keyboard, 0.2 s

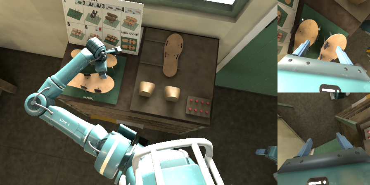R 560 913 -44, 1 100 -1, -88 1 48, 80. L -169 935 376, -1 100 0, 10 0 -99, 88. Base. Camera 1951, 0 97 26, 100 0 0

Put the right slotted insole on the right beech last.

L> d46 f1 w13 q7
